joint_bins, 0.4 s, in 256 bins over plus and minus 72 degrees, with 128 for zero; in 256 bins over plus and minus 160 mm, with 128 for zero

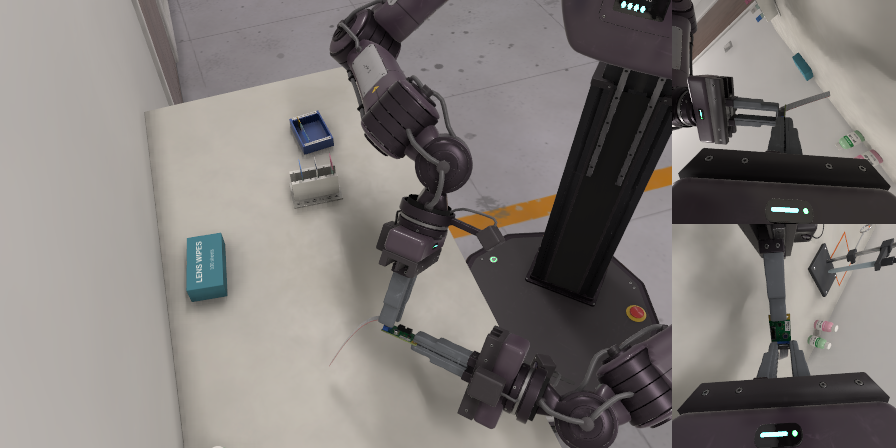R joints 30 39 -33 109 -64 -64 -165, 569 -180 148, 64 -2 -77, 77 0 64, 16. L joints 58 10 -93 43 4 58 110, 581 -130 129, -3 -100 -1, 64 -1 -77, 0. Torso joints 766. Camera 945 2 850, -52 -36 -77, -49 87 -7

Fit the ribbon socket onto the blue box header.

130 129 126 129 126 129 131 0 128 128 128 128 128 128 128 0 128
